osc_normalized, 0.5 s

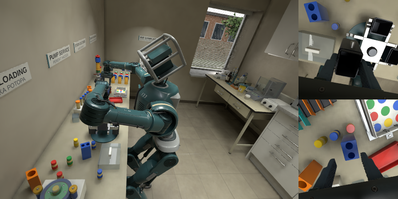R 431 -641 140, 1 0 -100, -98 20 -1, 53. L 355 30 209, 1 0 -100, 2 -100 0, 46. Base. Camera 218 766 762, -16 -87 -48, -98 10 14

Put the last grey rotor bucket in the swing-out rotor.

[0.000, 0.000, 0.000, 0.000, 0.000, 0.000, 0.04, 0.008, -0.015, -0.323, 0.013, 0.005, 0.014, 0.26, 0.000, 0.000, 0.000]
